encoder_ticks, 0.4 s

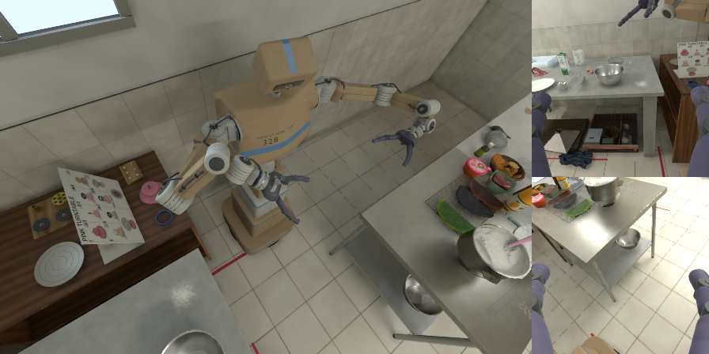R joints 92 55 -40 128 -77 4 -135, 421 -171 532, 59 64 -50, 63 -75 -20, 126, tips 0 -74 146, 0 74 147. L joints 83 61 -61 66 -76 70 121, 436 292 498, 7 -99 -7, -100 -7 -5, 126, tips 0 75 146, 0 -74 147. Torso joints 628. Base. Camera 617 -505 1235, -40 34 -85, 56 83 7
3096,2675,1599,3500,1171,2094,518,126,0,-74,146,0,74,147,2996,2737,1356,2798,1187,2849,3421,126,0,75,146,0,-74,147,628,0,0,2048

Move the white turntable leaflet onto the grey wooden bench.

2942,2845,1620,3410,1207,2210,632,126,0,-74,146,0,74,147,2996,2738,1357,2798,1186,2848,3421,126,0,75,146,0,-74,147,628,0,0,2048
